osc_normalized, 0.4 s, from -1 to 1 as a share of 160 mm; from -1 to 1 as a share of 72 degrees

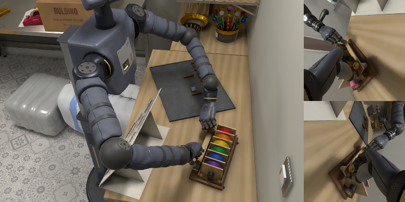R 476 -176 80, 44 10 -89, -23 97 0, 18, tips 14 22 124, 16 66 125, 7 44 69, -9 40 60, -21 40 54. L 503 24 77, 42 -12 -90, 29 96 1, 16, tips 15 -26 124, 15 -70 126, 6 -44 68, -9 -40 60, -21 -40 54. Base. Camera 569 -931 1170, -25 67 -69, 95 31 -4

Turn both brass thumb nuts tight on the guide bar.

[0.002, -0.006, 0.001, -0.002, 0.000, 0.296, 0.85, 0.007, 0.071, 0.002, -0.005, -0.008, 0.006, 0.000, 0.000, 0.037, -0.006, 0.000, 0.037, -0.001, -0.006, 0.031, -0.003, -0.008, 0.007, -0.002, 0.000, 0.347, 0.78, -0.001, -0.025, 0.006, 0.001, 0.028, -0.005, 0.000, 0.000, 0.037, -0.006, 0.000, 0.037, -0.002, 0.006, 0.031, 0.000, 0.000, 0.000]
